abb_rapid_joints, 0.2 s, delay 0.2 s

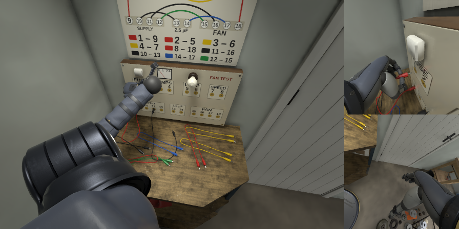R joints -9 4 -6 139 0 -100 1, 360 -192 160, -14 -6 -99, 98 10 -14, 96, tips 15 -12 123, 21 106 124, 4 106 125, -13 107 122, -28 104 102. L joints -3 44 19 104 -12 -109 112, 367 660 236, 26 42 -87, 63 -76 -18, 2, tips 18 -34 106, 18 -57 108, 7 -44 64, -10 -42 57, -22 -41 51. Torso joints 816. Base. Head 49 46. Camera 103 61 729, 46 53 -72, 76 -65 0
T_ROB_R: MoveAbsJ [-9.4,3.8,-6.2,139.0,0.0,-100.4,0.6], vmax, fine, tool0;
T_ROB_R: g_MoveTo 96.0;
T_ROB_R: Set_thumb [15.0,-12.1,123.1];
T_ROB_R: Set_index [21.1,105.7,124.2];
T_ROB_R: Set_middle [4.0,106.3,125.3];
T_ROB_R: Set_ring [-12.5,106.7,121.6];
T_ROB_R: Set_little [-28.1,104.4,102.2];
T_ROB_L: MoveAbsJ [-2.5,43.8,19.2,104.3,-12.2,-108.7,112.0], vmax, fine, tool0;
T_ROB_L: g_MoveTo 1.6;
T_ROB_L: Set_thumb [17.5,-34.4,106.0];
T_ROB_L: Set_index [18.4,-57.4,108.1];
T_ROB_L: Set_middle [6.8,-44.5,63.5];
T_ROB_L: Set_ring [-9.8,-42.5,56.6];
T_ROB_L: Set_little [-22.1,-41.1,51.4];
Set_torso [815.7];
Set_base [0.0,0.0,0.0];
Set_head [49.3,45.8];

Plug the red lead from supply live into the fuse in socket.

T_ROB_R: Set_thumb [14.9,-12.0,123.1];
T_ROB_R: Set_ring [-12.6,106.7,121.6];
T_ROB_L: MoveAbsJ [-2.5,43.8,19.2,104.3,-12.2,-108.8,111.9], vmax, fine, tool0;
T_ROB_L: g_MoveTo 0.0;
T_ROB_L: Set_thumb [17.8,-37.9,104.5];
T_ROB_L: Set_index [18.7,-54.0,106.4];
T_ROB_L: Set_middle [6.8,-44.7,63.2];
T_ROB_L: Set_ring [-10.3,-43.2,55.8];
T_ROB_L: Set_little [-21.1,-41.2,51.0];
Set_base [0.3,0.0,0.0];
Set_head [49.1,45.7];
